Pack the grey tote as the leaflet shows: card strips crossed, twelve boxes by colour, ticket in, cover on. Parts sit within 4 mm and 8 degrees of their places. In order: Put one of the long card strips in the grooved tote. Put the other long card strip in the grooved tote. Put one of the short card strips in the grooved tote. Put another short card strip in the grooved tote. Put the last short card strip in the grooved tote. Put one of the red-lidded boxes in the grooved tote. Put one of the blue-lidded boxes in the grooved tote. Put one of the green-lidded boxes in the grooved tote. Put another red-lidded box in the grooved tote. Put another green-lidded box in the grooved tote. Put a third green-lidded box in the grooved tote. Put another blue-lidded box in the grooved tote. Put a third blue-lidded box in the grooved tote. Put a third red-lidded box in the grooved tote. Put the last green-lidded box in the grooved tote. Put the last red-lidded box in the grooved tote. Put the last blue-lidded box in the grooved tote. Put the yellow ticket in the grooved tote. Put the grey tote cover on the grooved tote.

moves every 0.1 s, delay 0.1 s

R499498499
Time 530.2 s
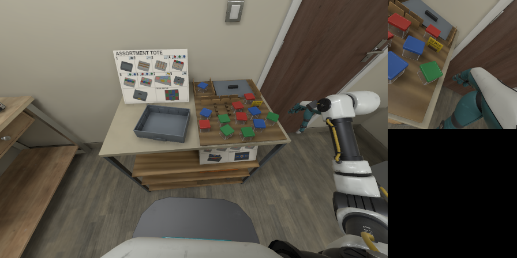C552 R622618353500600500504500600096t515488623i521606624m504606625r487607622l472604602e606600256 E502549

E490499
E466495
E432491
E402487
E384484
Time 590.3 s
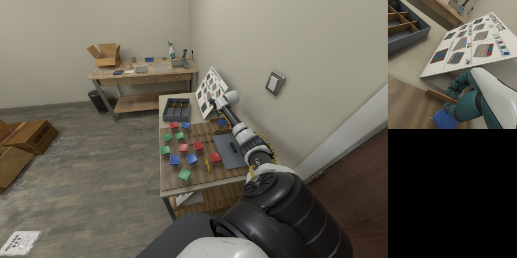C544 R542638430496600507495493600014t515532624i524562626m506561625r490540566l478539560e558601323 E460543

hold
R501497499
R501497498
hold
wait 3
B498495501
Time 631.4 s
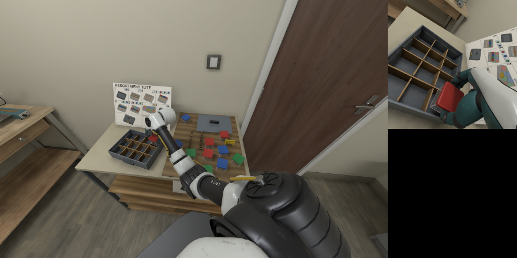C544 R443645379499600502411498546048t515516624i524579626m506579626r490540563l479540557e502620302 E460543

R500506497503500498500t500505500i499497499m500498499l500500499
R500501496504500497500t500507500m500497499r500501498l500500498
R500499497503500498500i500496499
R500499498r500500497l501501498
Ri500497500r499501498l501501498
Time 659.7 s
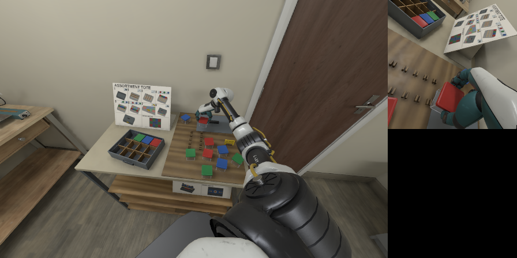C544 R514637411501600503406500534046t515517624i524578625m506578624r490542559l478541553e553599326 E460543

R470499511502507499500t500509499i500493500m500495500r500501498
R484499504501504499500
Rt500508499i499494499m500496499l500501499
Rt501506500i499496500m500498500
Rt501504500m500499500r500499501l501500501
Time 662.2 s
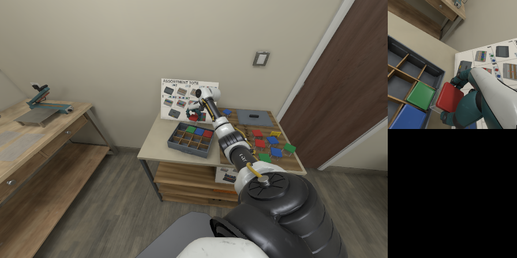C544 R502637417502600505410500544047t515516625i524577625m506578625r490540563l479540557e540601329 E460543

Rt500504500 B516532500
Rt500502500i500497500 B512524500
Rt500503500m500499500 B508516500
Rr500500501 B504507500
hold
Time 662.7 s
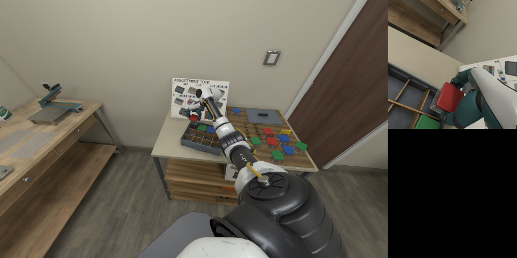C544 R502637417502600505410500544047t515515625i524577626m507578625r490541561l479540556e540600329 E460543

hold
R502502499497501502500 B500500500
R500506499495503504500l500500501
R500513499496503503500t500503500
R501519498498501501500r500500501
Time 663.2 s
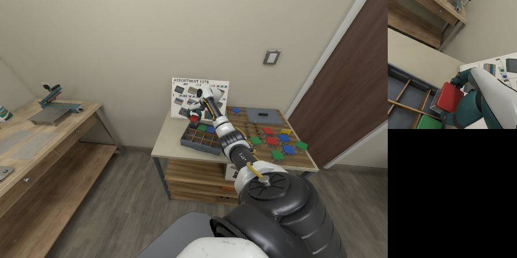C544 R501639417499600501411499546047t515515625i524577626m507578625r490541562l479540556e538599329 E460543

R502519498
R501514498501500500500
R500506497503501498500
R500501496505500497500t501503500
Rl501500501
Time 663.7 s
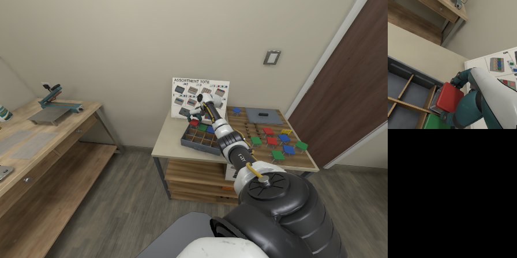C544 R502648417499600501412499547047t515515625i524577626m507578625r490541563l478540556e537601328 E460543

R500498497501500499500r500499501
Rt500502499
hold
Ri500498500
Rt501505500i499497500
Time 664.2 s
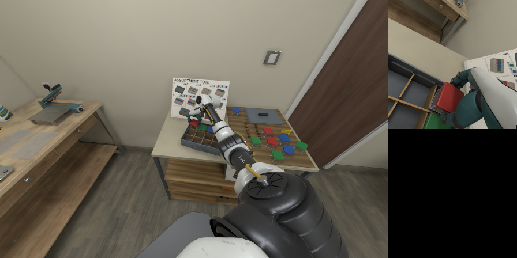C544 R502648417501600504412499547048t515515624i524577626m507578625r490540563l479540557e538603327 E460543

R501497498t501506500m500498500r500501499l500500499
Ri499496499r500501498l500500498
R501497498t501504500
Rt501502500i500497500
Rm499499500
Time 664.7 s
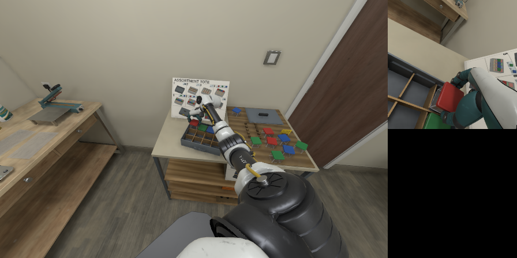C544 R502648417501600504412499547047t515516624i524577625m507578625r490541562l479540556e539603327 E460543

Rl500500501
Rt501501500i500498500m500499500
Rt499500500i500500499m501500500l500500499
Rt500498500i500502500m501502500l500500499
Rt500496500i500504500m500504500
R500498498t500495500i500505500m500505500
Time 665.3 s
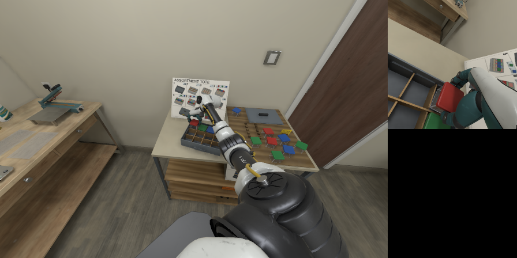C544 R503648417501600504412499547049t514515625i524579625m507579625r490541562l479540555e539603327 E460543

Rt500496500m500503500
Rr500500501l500500501
Rr500500502l500500502
R499494498r500499503
R500488498r500500502l500500502
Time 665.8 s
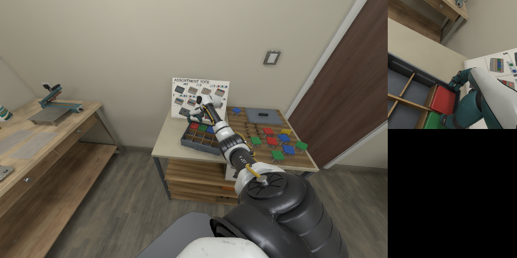C544 R503648416501600504412499547059t515510625i524583625m507583625r490541563l478540556e539603327 E460543

R500482498r500500502
R500480498l500500502
R500483498l501500501
hold
hold
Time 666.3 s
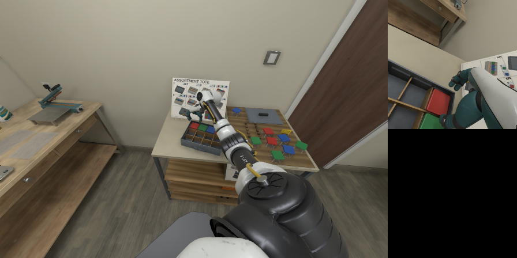C544 R502641416501600504412499547059t515510625i524583625m507583625r491541565l478539559e540602328 E460543

hold
hold
hold
R499498499
hold
hold
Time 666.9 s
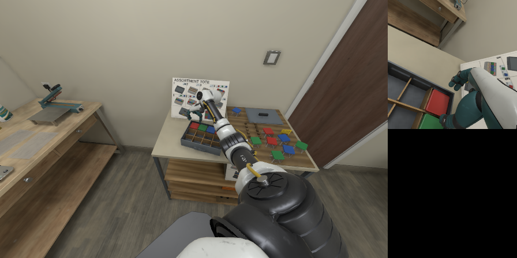C544 R502640416501600504412499547059t515510625i524583625m507583625r491541565l479540559e540602328 E460543

hold
R509497496500505500500t500496500i499504500m499504500
R519497494500510500500
R528496492500515500500
R533495491499518501500i500501500
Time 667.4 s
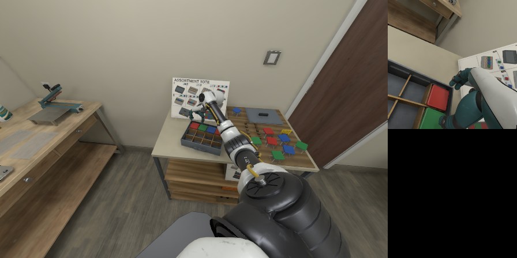C544 R508640415502600503417499555065t515507625i523587625m506587625r491541565l479540559e545603326 E460543

R535495491499519501500
R536495491499519501500
R534495491500519501500
R533495491500519501500
R532495491499518500500
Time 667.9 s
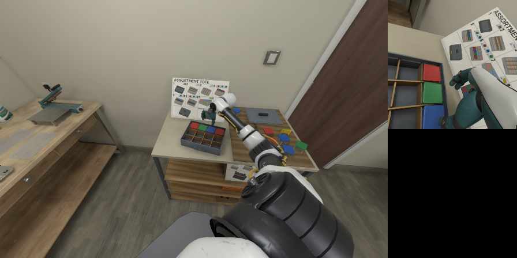C544 R526638411501600502441499581067t515506625i523587625m506587625r491541565l479540559e567601318 E460543

R531495492499517500500
R525496493499514501500
R519497494499511501500
R510498496
R503498498500502500500
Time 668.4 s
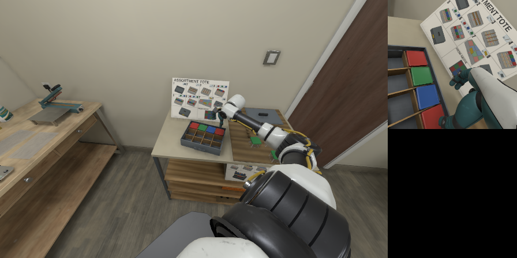C544 R539637408500600500463500593067t515506625i523587625m506587625r491541565l479540559e584588313 E460543

hold
hold
B500500499
B500500491
B501501476
B501502460
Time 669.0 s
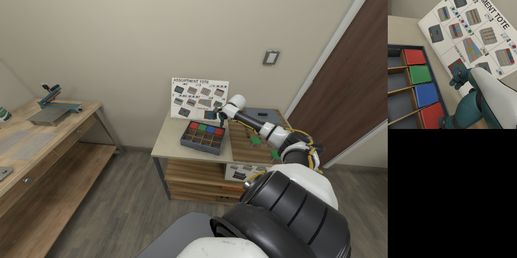C544 R539637408500600500464500593067t515506625i523587625m506587625r491541565l479540559e586587313 E460543

B501502446
B502503437
B502503434
B501502436
B501502441
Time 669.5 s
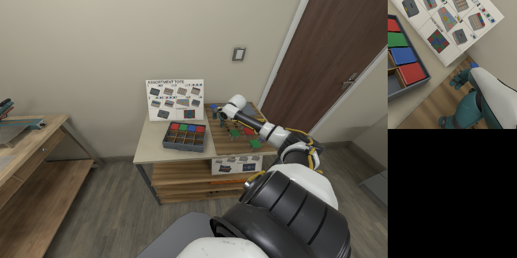C544 R539637408500600500464500593067t515506625i523587625m506587625r491541565l479540559e586587313 E460543

B502502452
B501502468
B500501485
hold
hold
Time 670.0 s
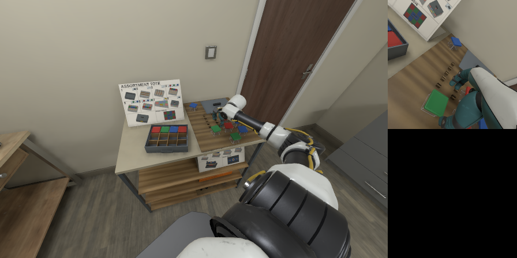C544 R539637408500600500464499593067t515506625i523587625m506587625r491541565l479540559e586587313 E460543

R498507501 B500500500
R497515501
R496522500500499500500
R497523500
R498523500
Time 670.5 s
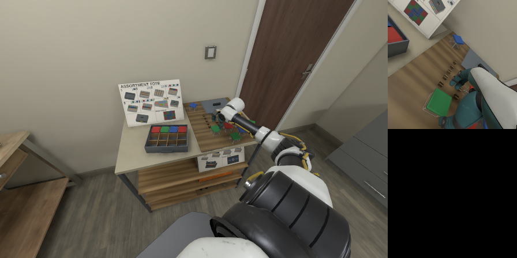C544 R538643409500600500463500593067t515506625i523587625m506587625r491541565l479540559e582594312 E460543

R499521499
R499517499
R500513499
R499506499
hold
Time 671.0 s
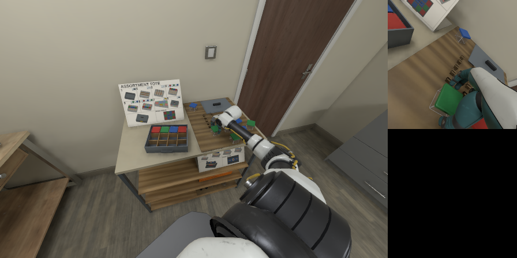C544 R538654409500600500463500593067t515506625i523587625m506587625r491541565l479540559e576603311 E460543

hold
hold
Rt500510500i500490500m500495500
hold
Rt500504500i500496500m500495500
Rt500503500i500498500m500495500
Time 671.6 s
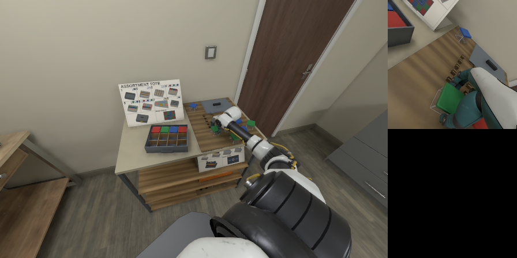C544 R538655409500600500463500593054t515513625i523580626m506583625r491541565l479540559e575603311 E460543

Rt500498500i500499500m500498500
Rt501514498i500492499m500494498r500500499l500500499
Rt502529493i499484497m500487496r499500497l500500497
Rt503534491i498482497m500485496
R500491499t502524495i499486498m500489498r500500497l501500498
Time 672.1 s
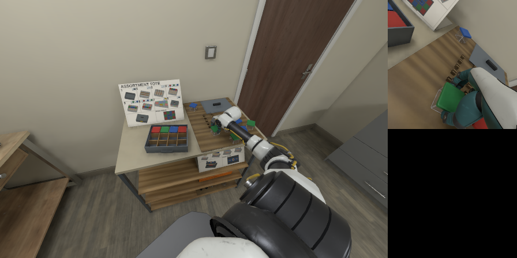C544 R538655409500600500463500593045t515518624i524577625m506578624r490541564l479540558e575603311 E460543

R500479499t502515498i499490499m500493499r500500497l501501498
R497466498t501510499i499493499m500496500l501501498
R493459497500501499500t501506499i499495499m500498499r500500497l500500498
R483463494500504499500t501504500i500496500m500499500l500500498
R468478490500508499500t501502500i500497500m500500499r500501497l500500498
